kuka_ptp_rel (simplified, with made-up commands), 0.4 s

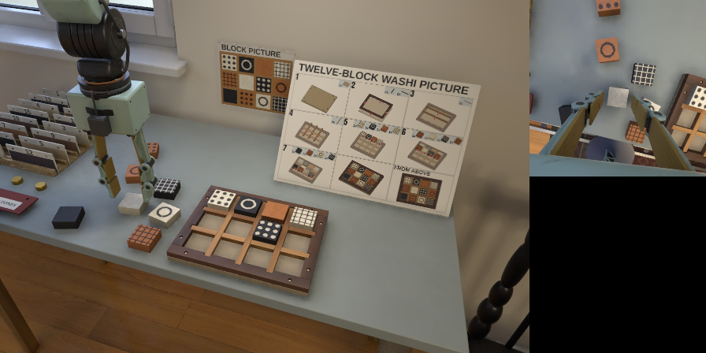R joints -11 45 108 0 26 4, 759 145 59, 0 0 -100, 14 -99 0, 67. Torso joints 143. Camera 193 -326 614, 77 22 -60, 30 -96 3

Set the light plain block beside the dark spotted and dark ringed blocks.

PTP_REL {A1 0.01, A2 1.12, A3 0.04, A4 0.00, A5 -1.11, A6 -0.01}
